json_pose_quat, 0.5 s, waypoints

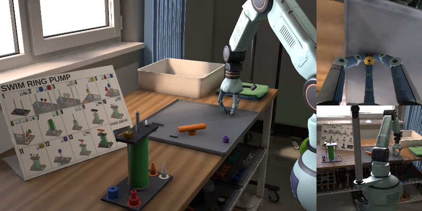R 299 -391 22, 0 1 -100, 49 87 1, 21, tips 0 -19 147, 16 9 147, -16 9 147. Base. Camera 119 1156 565, 30 -90 -32, -95 -31 0
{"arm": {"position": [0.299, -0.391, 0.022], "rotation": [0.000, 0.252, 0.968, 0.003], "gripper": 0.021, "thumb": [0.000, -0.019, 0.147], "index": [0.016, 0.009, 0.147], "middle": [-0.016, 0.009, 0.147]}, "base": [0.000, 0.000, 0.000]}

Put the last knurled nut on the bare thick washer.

{"arm": {"position": [0.309, -0.380, 0.054], "gripper": 0.006, "thumb": [0.000, -0.013, 0.144], "index": [0.008, 0.004, 0.142], "middle": [-0.008, 0.005, 0.143]}}
